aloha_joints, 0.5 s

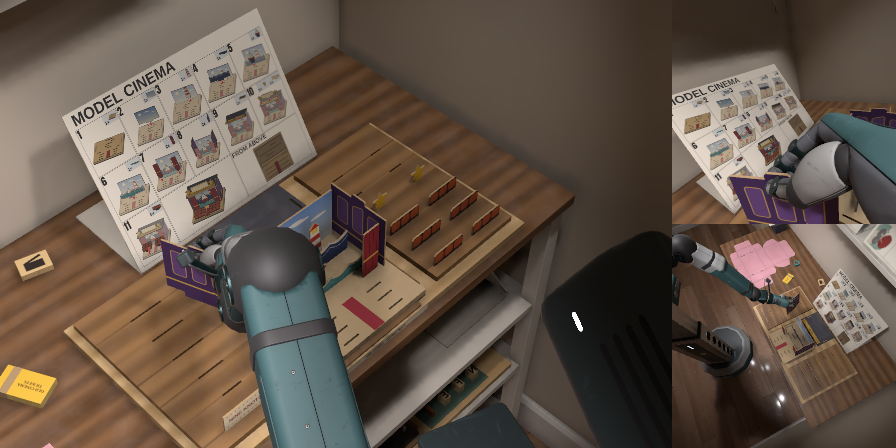R joints 99 64 87 -34 63, -23 -730 184, 43 -67 -60, -82 -57 5, 0, tips 16 38 124, 22 52 126, 4 53 125. Torso joints 782. Base. Camera 242 328 1380, -29 -62 -73, -90 43 0
[1.734, 1.109, 1.522, -0.590, 1.106, 0.00, 0.016, 0.038, 0.124, 0.022, 0.052, 0.126, 0.004, 0.053, 0.125, 0.782, 0.000, 0.000, 0.000]

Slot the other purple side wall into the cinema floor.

[1.735, 1.109, 1.521, -0.589, 1.106, 0.00, 0.016, 0.048, 0.121, 0.021, 0.046, 0.123, 0.004, 0.050, 0.124, 0.782, 0.113, -0.009, -0.160]
